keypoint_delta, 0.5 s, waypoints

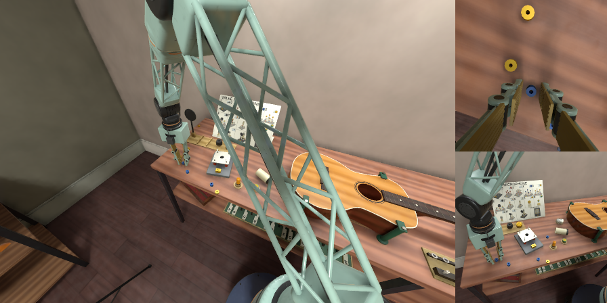R -258 627 617, 0 100 0, 98 0 -20, 31. Base. Head -5 42. Camera 653, 0 67 74, 100 0 0

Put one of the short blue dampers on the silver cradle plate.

R500499500531500493470500506 B500500500
